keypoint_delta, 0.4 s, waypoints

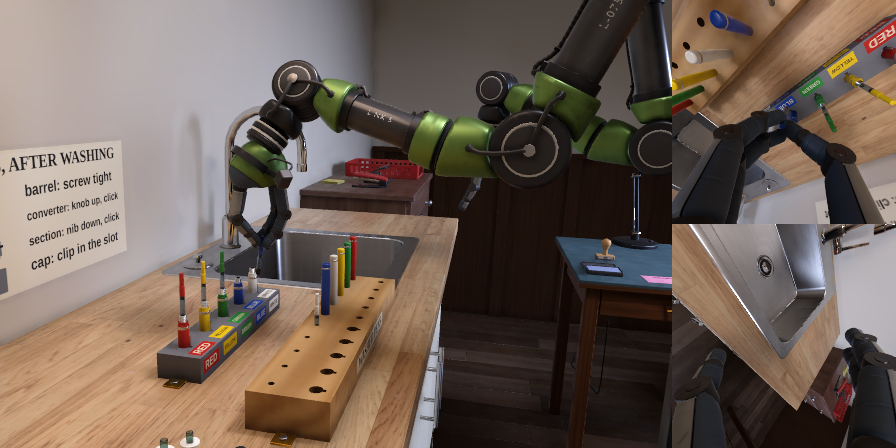R 259 164 1352, -56 70 44, -54 -72 44, 126, tips 0 -75 146, 12 74 147, -12 74 147. L -117 207 898, -1 99 15, -85 7 -51, 0, tips 0 6 144, 12 -8 147, -12 -4 145. Base. Camera 365, 0 20 98, 100 -2 0

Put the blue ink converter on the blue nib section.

R500500500500500500501500500i500500500m500500500 L481501529499498506499498507t500494497i500508497m500501499 B500500500
